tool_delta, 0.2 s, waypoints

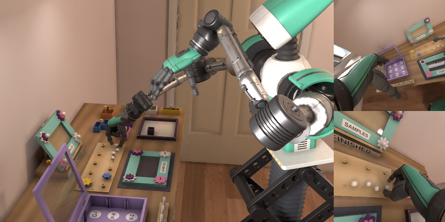R -180 791 1446, -3 100 0, -90 -3 43, 13, tips 15 27 124, 15 67 126, 6 43 74, -10 40 66, -21 39 59. L 34 429 1083, 0 100 0, 99 0 15, 96, tips 15 12 123, 21 -106 124, 4 -106 125, -13 -107 122, -28 -104 102. Camera 1617, 1 41 91, 100 -2 0

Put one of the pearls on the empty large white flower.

R499499505500500500494t500504500i500494500m500500500r500500500l500499500 L500500500
